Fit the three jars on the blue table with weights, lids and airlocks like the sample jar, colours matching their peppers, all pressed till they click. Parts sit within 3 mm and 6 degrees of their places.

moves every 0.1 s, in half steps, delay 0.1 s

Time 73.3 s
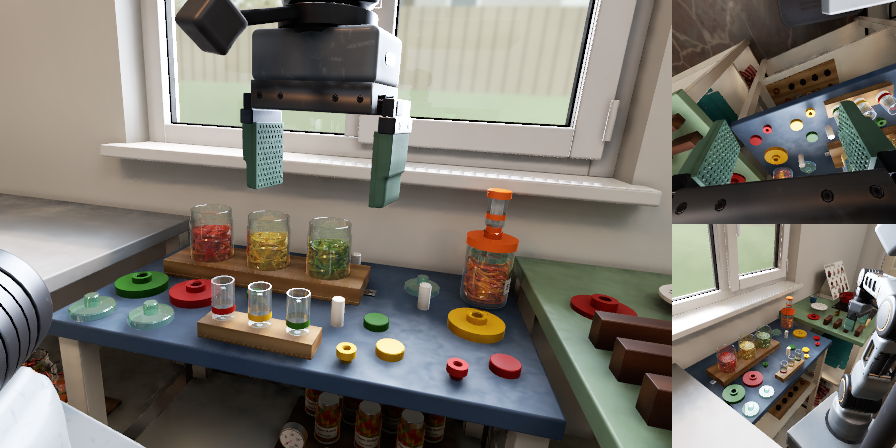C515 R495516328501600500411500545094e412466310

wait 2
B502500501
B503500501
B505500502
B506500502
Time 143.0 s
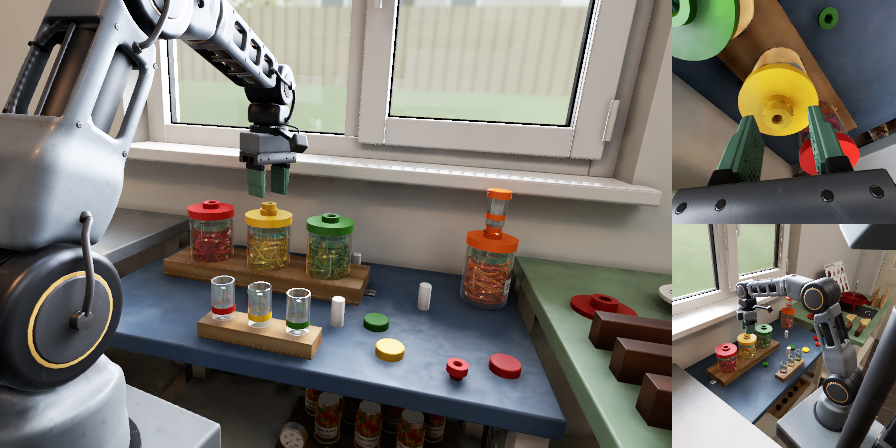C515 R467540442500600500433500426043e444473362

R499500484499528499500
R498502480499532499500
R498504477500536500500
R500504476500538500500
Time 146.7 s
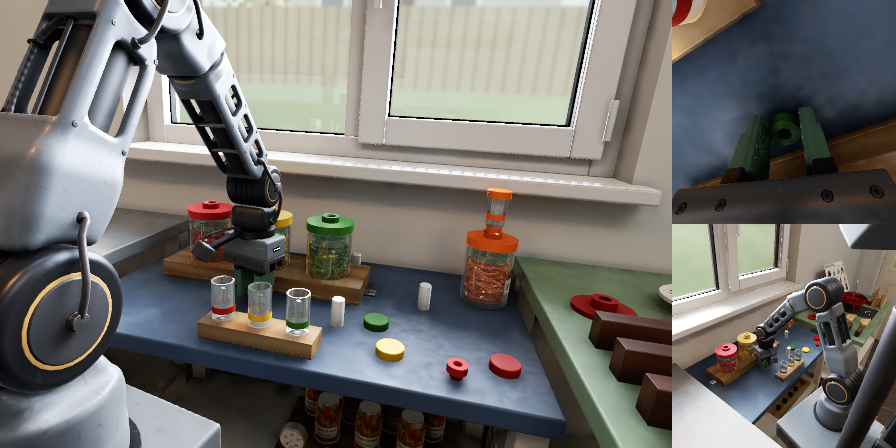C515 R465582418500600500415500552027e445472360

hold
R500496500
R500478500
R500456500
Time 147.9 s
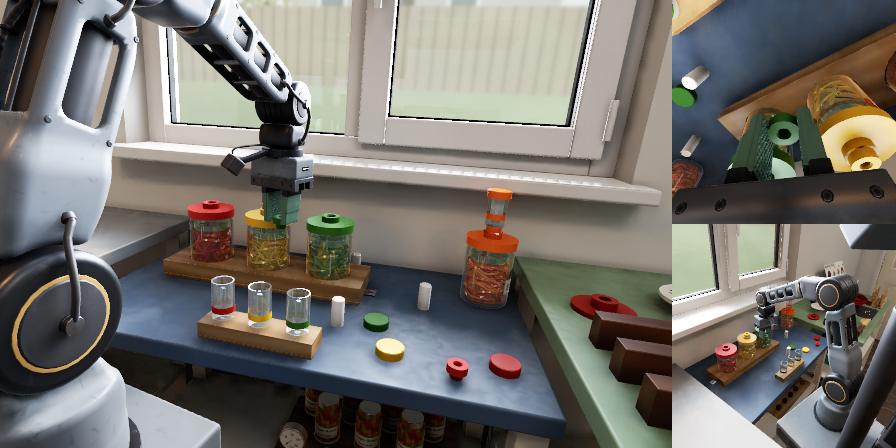C515 R478546425500600500415500552026e444469351

R584460550
R579470547
R559490535
R537508523
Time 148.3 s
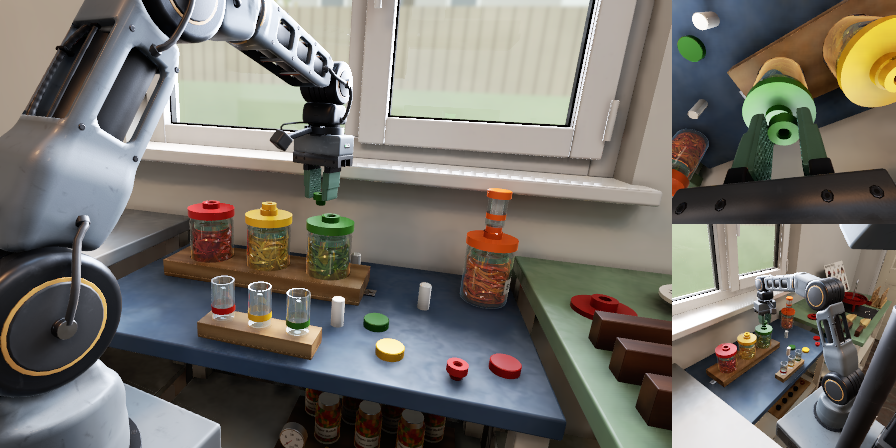C515 R492539434500600500415500552026e452474361

R518512511
hold
hold
hold
R500512500500490500500
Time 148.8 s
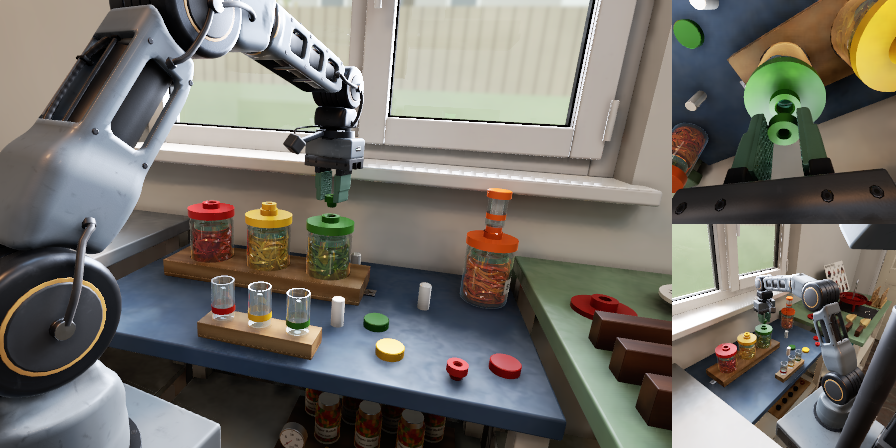C515 R498540437500600500415500552026e455477364

R500524503500482500500
R500530503500484500500
R500526500
R500524500
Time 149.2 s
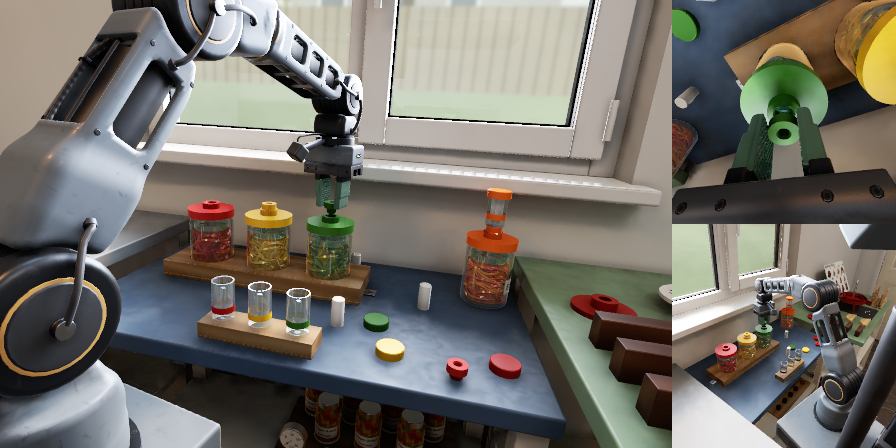C515 R498544437500600500411500545026e456478365

R500522500
R500524500
R500530500
R500532500
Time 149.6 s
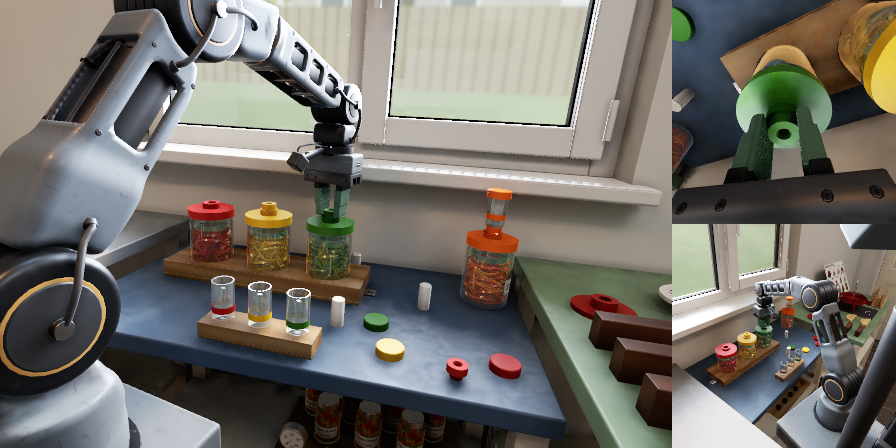C515 R498547437500600500410500544026e456478366

hold
hold
R500514500497498503500
R500498500497496503500
R500496500499484501500
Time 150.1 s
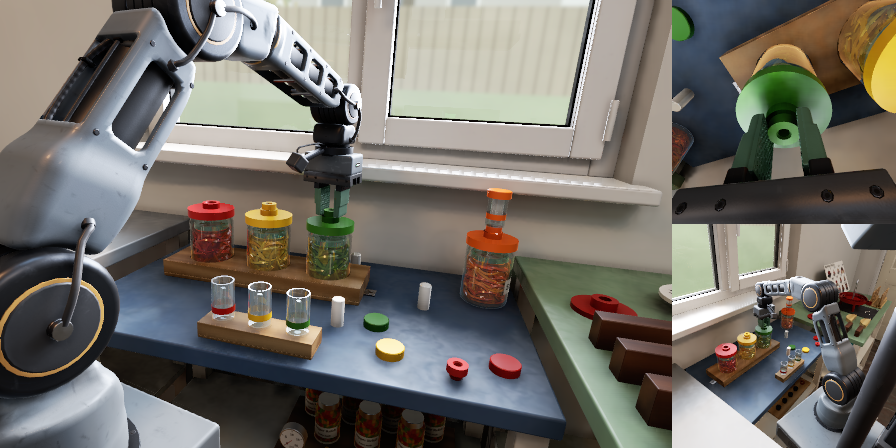C515 R498547437501600501410500544026e456478365

R500496500500472500500
R500496500500466500500
R500498500500464500500
R500498500500464500500
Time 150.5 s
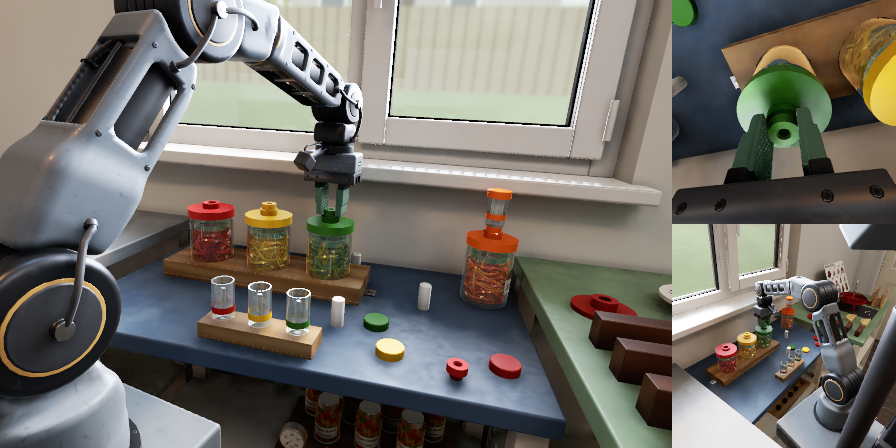C515 R498547437500600500404500529026e456478365

R500500500500464500500
R500500500500464500500
R500500500500464500500
R500500500500464500500
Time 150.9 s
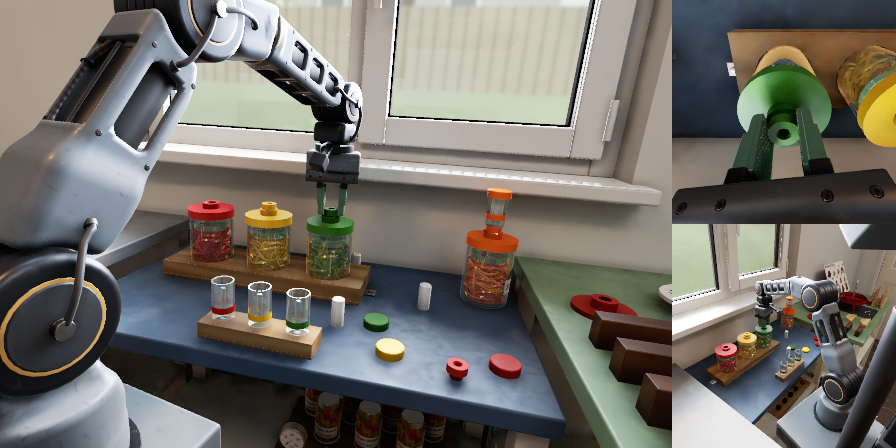C515 R498547437500600500400500503026e456478365

R500500500500464500500
R500500500500464500500
R500500500500466500500
R500508500500478500500
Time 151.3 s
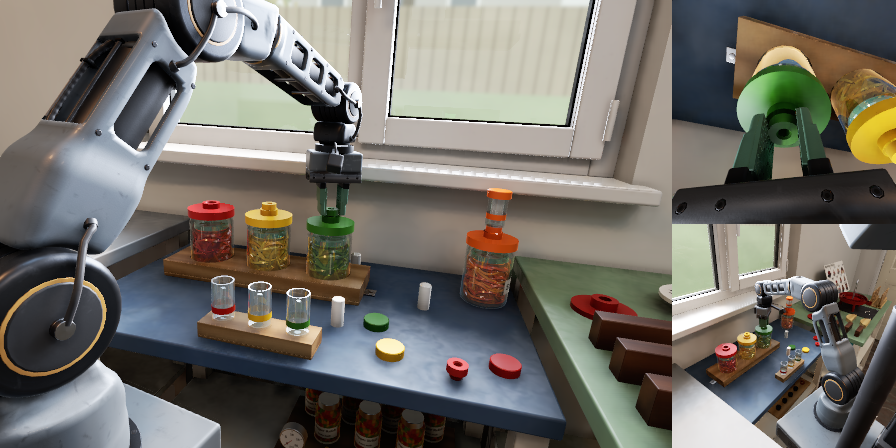C515 R498547437500600500403500477025e456478365

R500516500
R500526500
R500536500
R500536500
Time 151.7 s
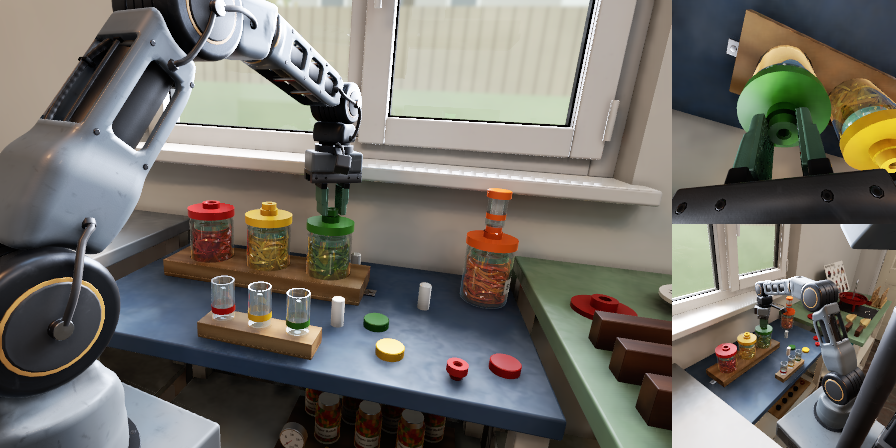C515 R497547437501600501405501468025e456478365

hold
R500532500497500503500
hold
hold
R500516500499500501510
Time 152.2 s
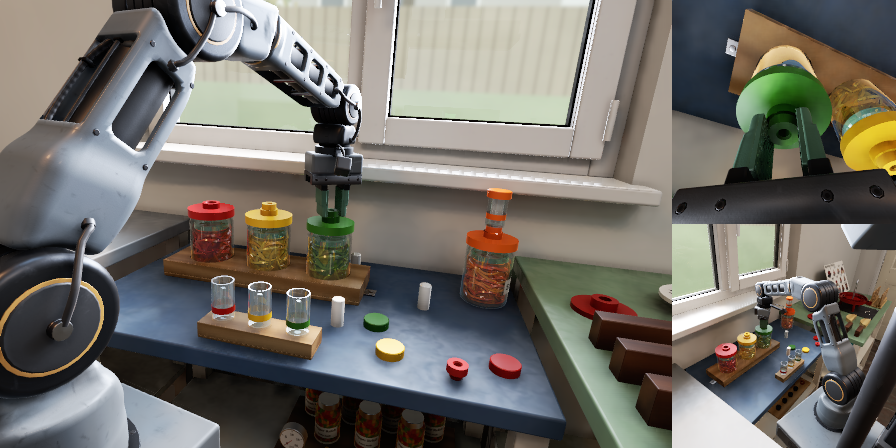C515 R498547437500600501405501467025e456478365

R500504500499500501511
R500500500
hold
hold
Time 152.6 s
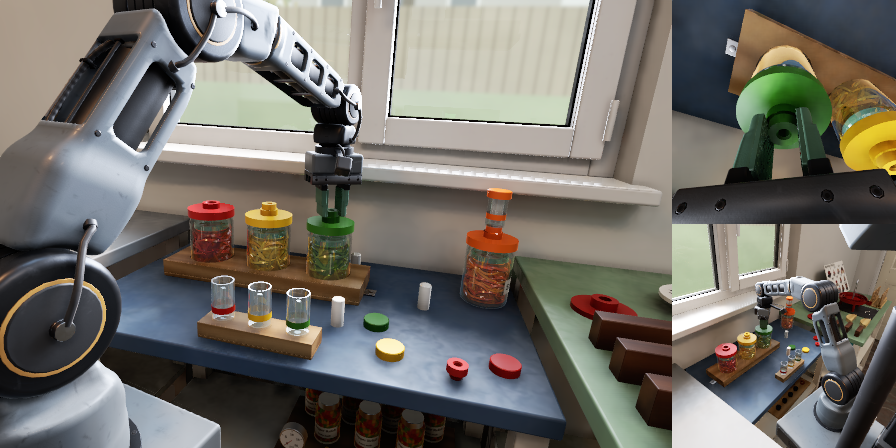C515 R498547437500600501406500467027e456478365

hold
hold
R500496500
R501480499
R504462496500502500508
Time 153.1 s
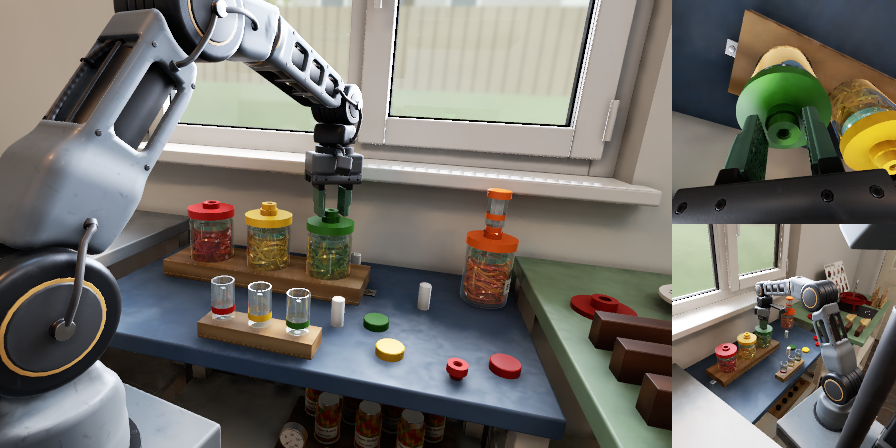C515 R497547437500600500406500467036e456478365

R514454482
R524462464500504500500
R541488441500506500500
R551514423499508501500
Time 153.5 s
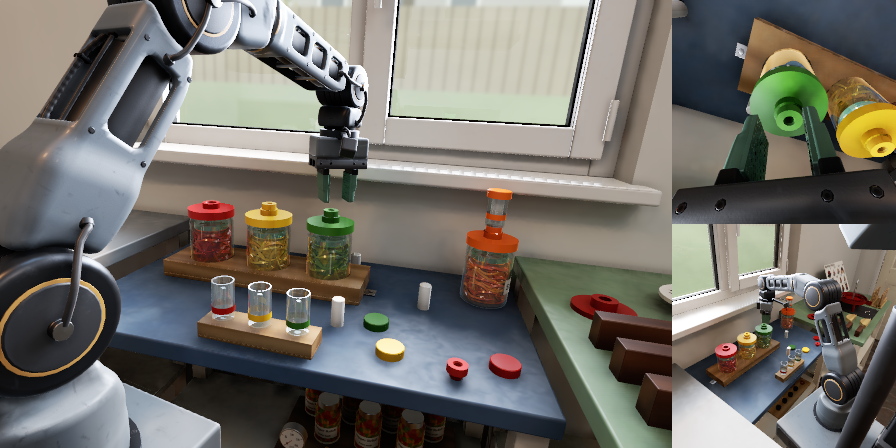C515 R500539433500600501405500469036e456476362

R556534416499510501500
R555544417500510500500
R554548420499508499500
R556548419499508499500
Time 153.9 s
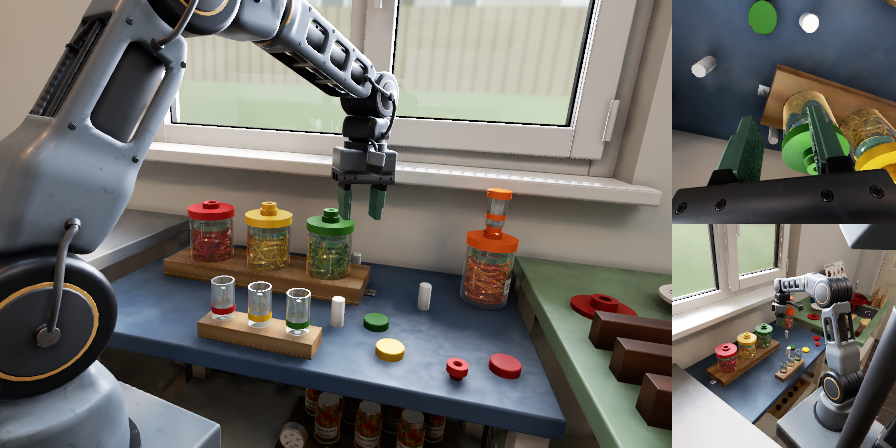C515 R511545417499600500403499475044e458473355

R556548419500508500500
R555550417500510500500
R554548420499510499500
R553548422499508499500
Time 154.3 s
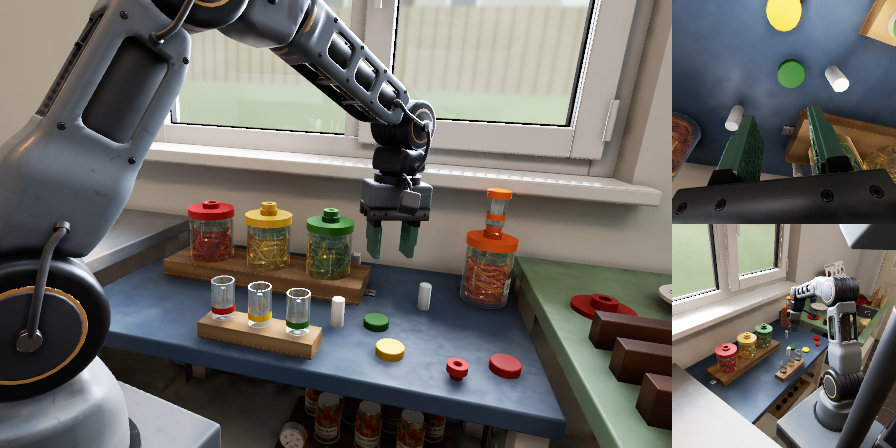C515 R523555400499600500402500481044e462473350

R554548420500508500500
R553548419500508500500
R554548420500510500500
R551544426499508499500
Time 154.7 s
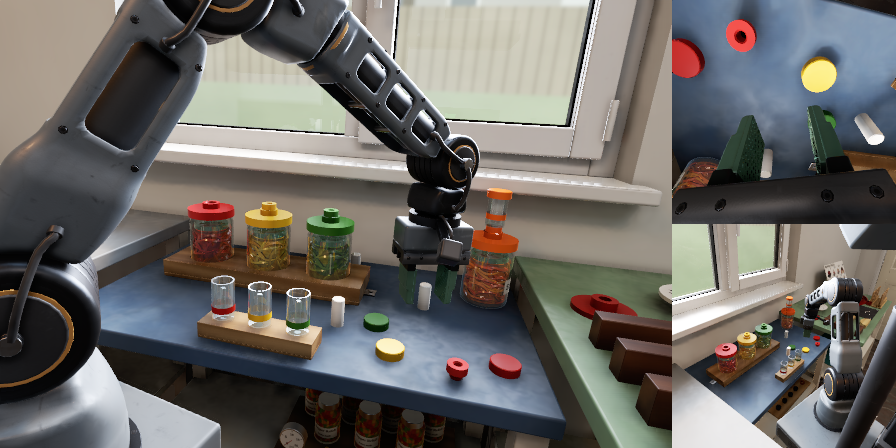C515 R534565383499600500401500487044e469475346

R542536440499506499500
R529526455499504499500
R514514477
R505506493500502500500
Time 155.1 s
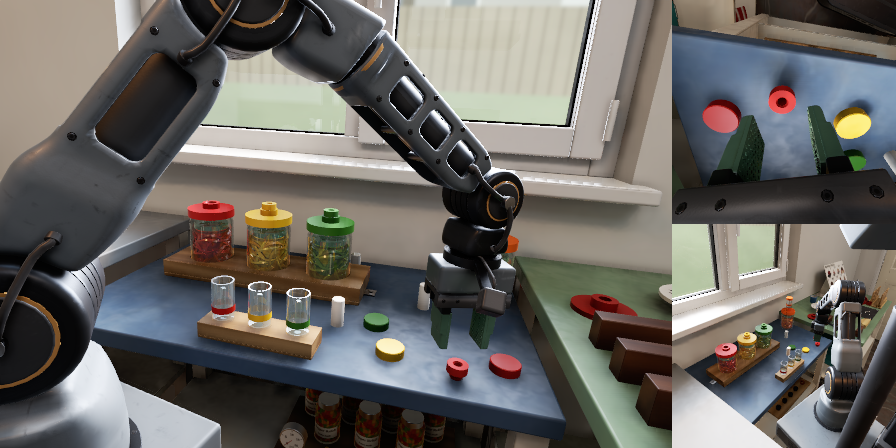C515 R543573370500600500400500492044e476478343

R500500500
hold
R500502500500500500494
R496518501
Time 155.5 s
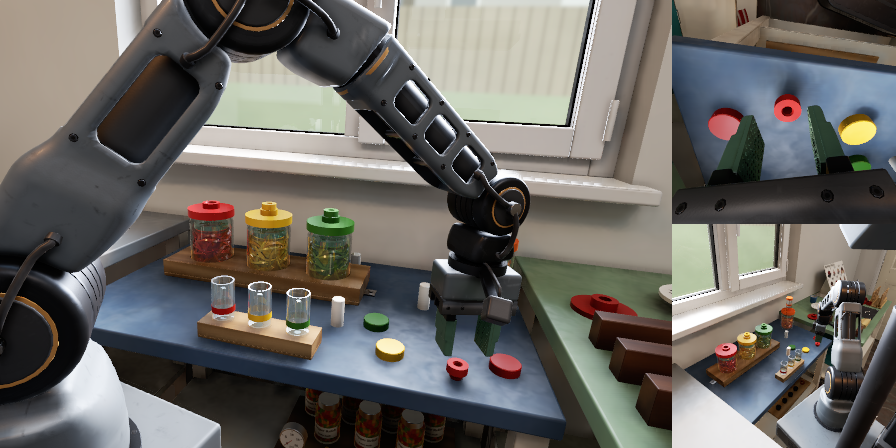C515 R544574369500600500400500493044e476479343

R494536503
R496540501
R497534500
R500520500
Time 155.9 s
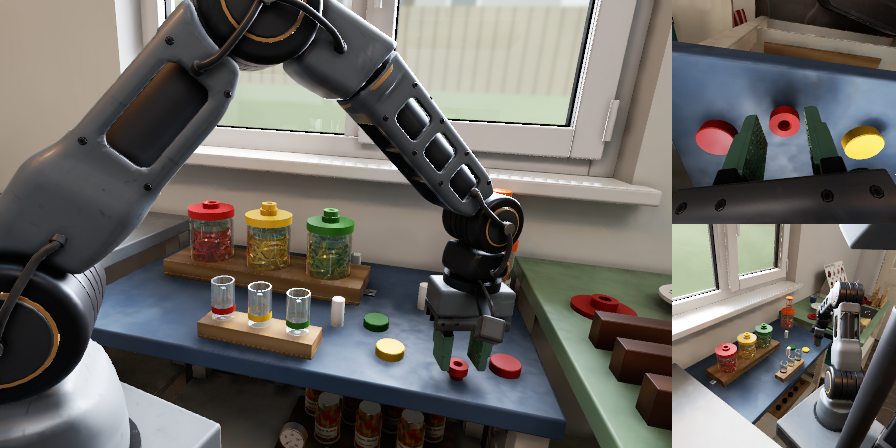C515 R543580369500600500400500493038e478480344

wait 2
R500500500500500500476
hold
R500500500
hold
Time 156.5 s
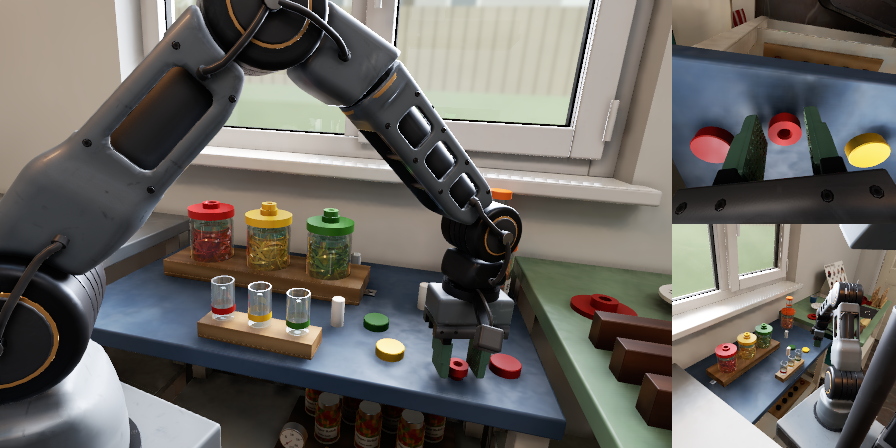C515 R543582369500600500400500493038e479481344

hold
hold
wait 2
R500496500
R496478501
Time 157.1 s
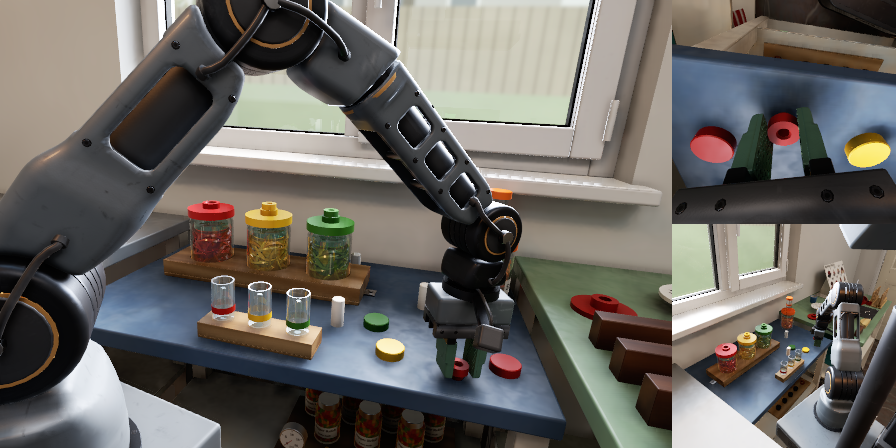C515 R543582369500600500400500493026e479481344

R490456504
R468438516
R446432527
R425438539
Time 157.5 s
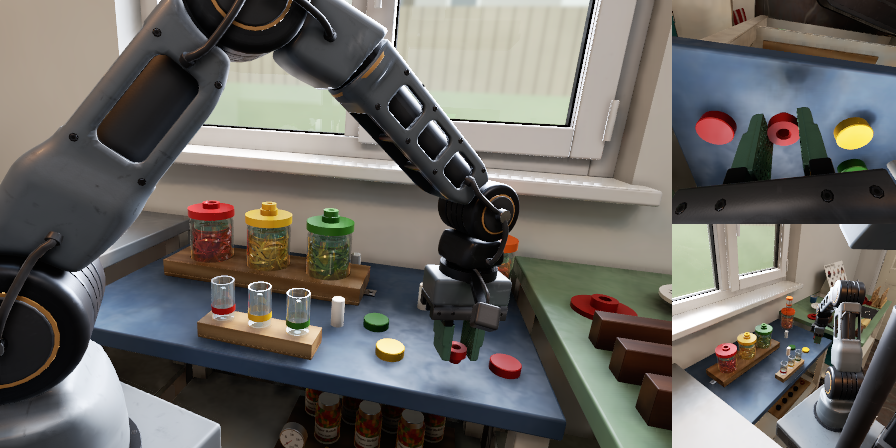C515 R540574370500600500400500493026e474477343

R413452544
R406464548
R403472551
R402474549
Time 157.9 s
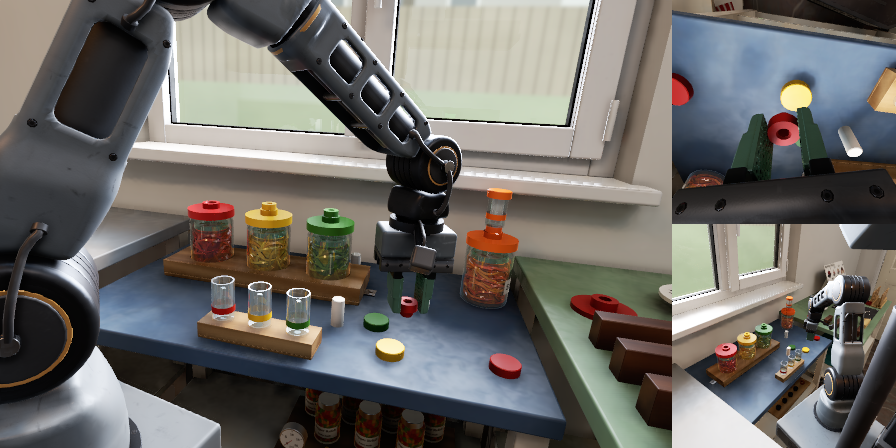C515 R523563379500600500400500493026e460470342

R403474551
R403474551500500500500
R404476552
R404476555
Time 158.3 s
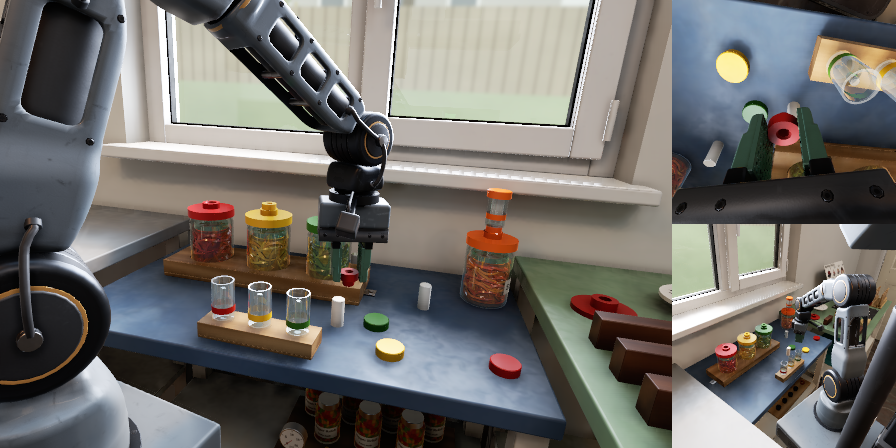C515 R503558390500600500400500493026e448466340

R408474560
R411474565
R415474570
R418474573
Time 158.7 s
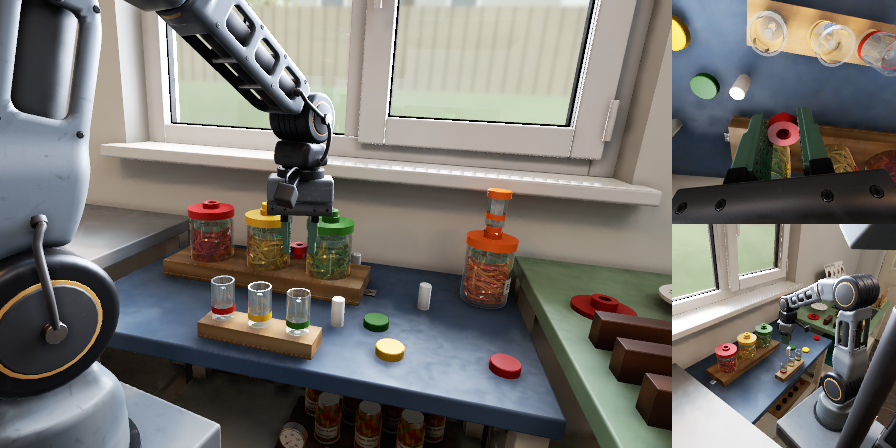C515 R483552402501600500400501493026e441465338

R422474577
R423474582
R426476585
R427476586
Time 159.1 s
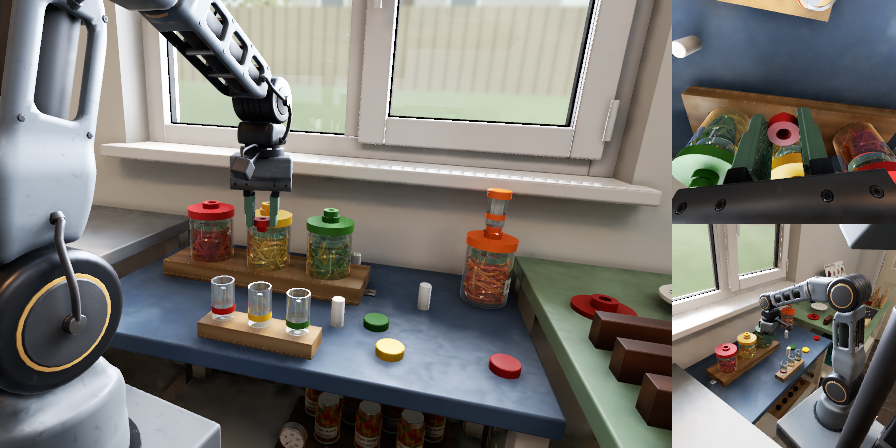C515 R467547417500600500400500493026e440466343

R428476585
R427474583
R427474583
R430478583
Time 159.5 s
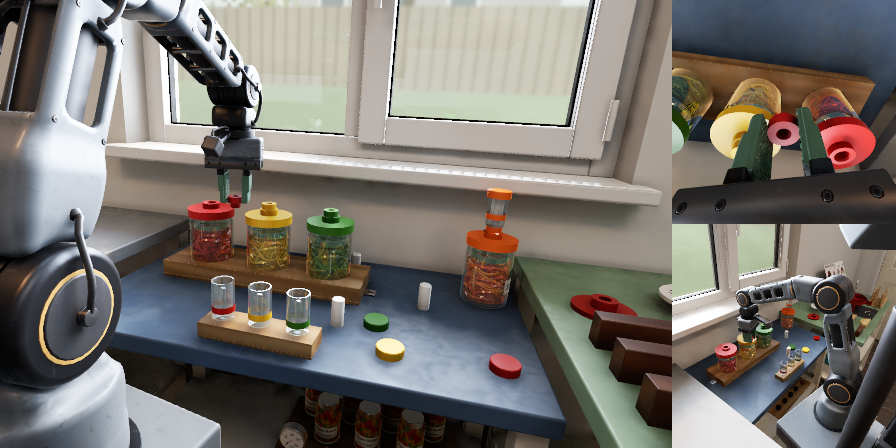C515 R452541435500600500400500493026e438469354

R434486576
R449500557
R469514537
R488514516
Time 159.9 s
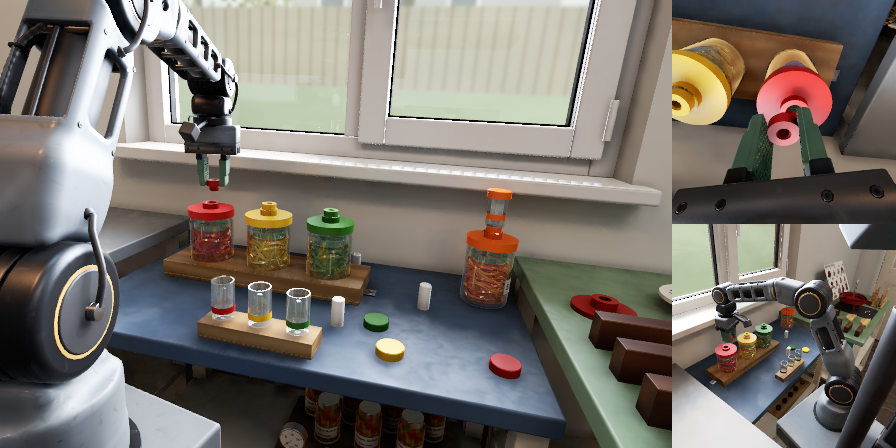C515 R439538449500600500400500493026e435475366

hold
hold
hold
R501506501500512500500
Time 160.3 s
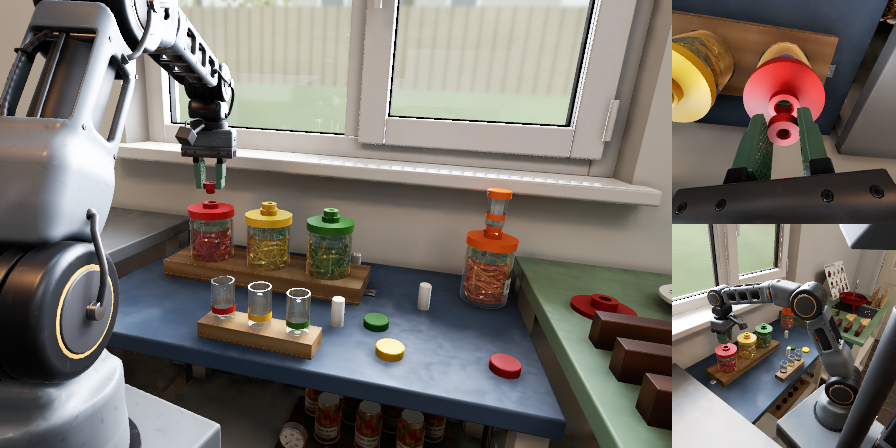C515 R437540452500600500400500493026e435476368

R500512503500522500500
R500518503500528500500
R500520500499530499500
R500520500499522499500
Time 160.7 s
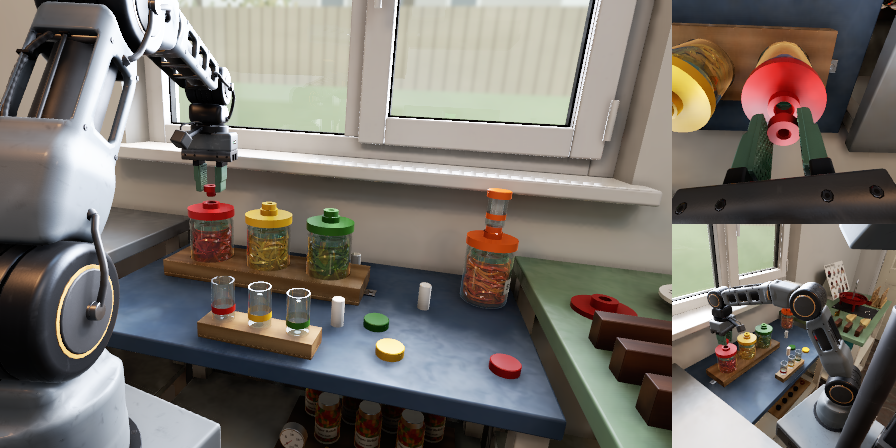C515 R437542452500600500400500506026e435476369

R500520500
R500522500
R500522500
R500524500
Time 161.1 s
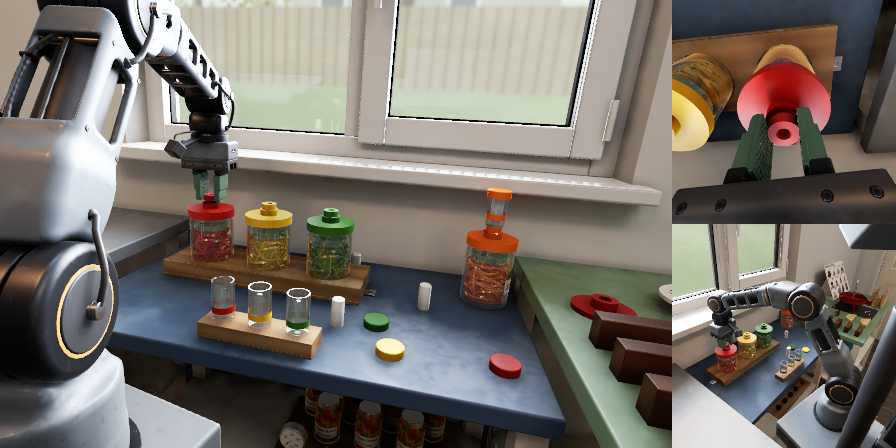C515 R437547452500600500401500515026e435477370

R500526500
R500528500500500500500
hold
hold
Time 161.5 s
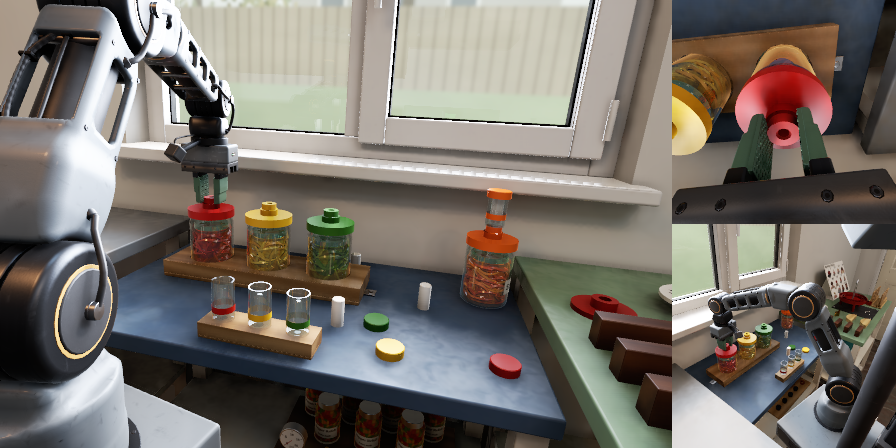C515 R437548452500600501401500515026e435477370

R500512500
R500498500497502500500
R500496500497514500500
R500496500500528500500
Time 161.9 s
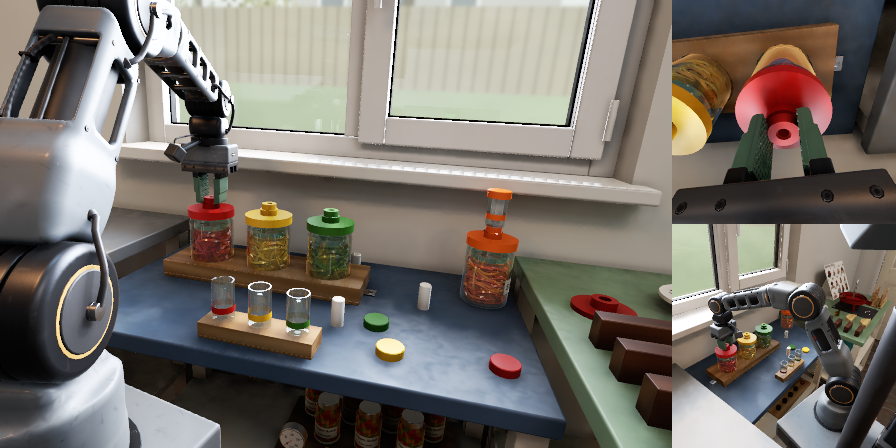C515 R437548452500600500401500516026e435477370

R501496499500534500500
R501498499500536500500
R500500500500536500500
R500500500500536500500
